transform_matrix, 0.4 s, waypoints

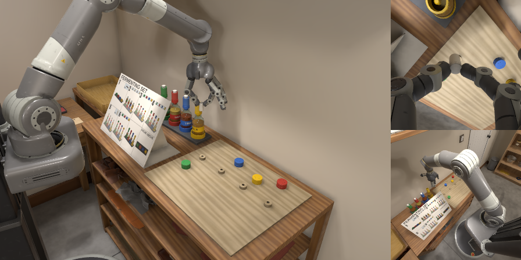R 670 166 240, 4 -3 -100, 80 -59 5, 12, tips 0 -19 174, 30 94 176, 0 16 176, -30 95 176. Base. Camera 140 -897 796, 37 78 -50, 91 -42 1
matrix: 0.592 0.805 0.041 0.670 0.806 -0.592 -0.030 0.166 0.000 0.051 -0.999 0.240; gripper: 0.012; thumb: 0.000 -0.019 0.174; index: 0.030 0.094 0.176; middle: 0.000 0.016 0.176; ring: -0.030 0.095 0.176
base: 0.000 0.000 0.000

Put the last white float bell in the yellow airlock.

matrix: 0.622 0.782 0.039 0.694 0.783 -0.622 -0.028 0.243 0.003 0.048 -0.999 0.254; gripper: 0.000; thumb: 0.000 0.000 0.166; middle: 0.000 -0.012 0.162; ring: -0.030 0.094 0.176
